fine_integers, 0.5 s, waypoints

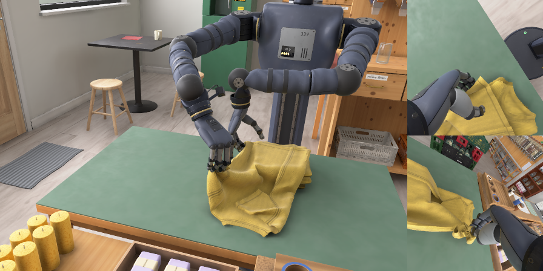R 680 -122 126, 0 -1 -100, 44 90 -1, 0, tips 17 50 120, 22 59 127, 4 54 125, -13 49 122, -27 50 109. L 420 -77 87, -8 69 -72, -9 71 70, 53, tips 15 -14 125, 21 -82 125, 4 -83 125, -12 -81 122, -28 -82 109. Base. Camera 1445 77 583, -86 -28 -43, -32 95 3
68015,-12245,12570,-7076,-30608,82,0,1681,4978,12028,2247,5854,12663,406,5392,12534,-1261,4853,12192,-2713,4978,10923,41958,-7707,8742,1793,-28676,-11616,5303,1509,-1412,12458,2088,-8169,12533,379,-8261,12529,-1232,-8076,12178,-2775,-8237,10943,0,0,0

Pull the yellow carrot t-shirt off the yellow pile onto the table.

68015,-12252,12577,-7074,-30609,81,0,1928,7190,10709,1994,3467,11594,479,4404,11994,-1259,4928,12186,-2702,4976,10923,41814,-7878,8158,1794,-28680,-11612,3874,1466,-1883,12457,2085,-7410,12588,382,-7710,12577,-1230,-7463,12182,-2777,-7683,10942,-2,0,0
